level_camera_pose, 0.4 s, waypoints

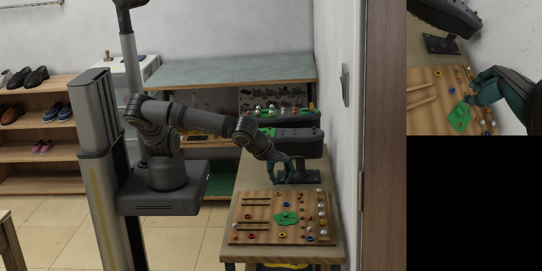R 155 680 1254, 0 100 1, 94 0 34, 20, tips 13 23 105, 18 56 106, 3 56 105. Base. Camera 790, -4 38 92, 99 11 0
R539670564500600501594500534020t500500500i500500500m500500500 B500500500

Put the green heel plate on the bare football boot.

R540682554499600500599500516020
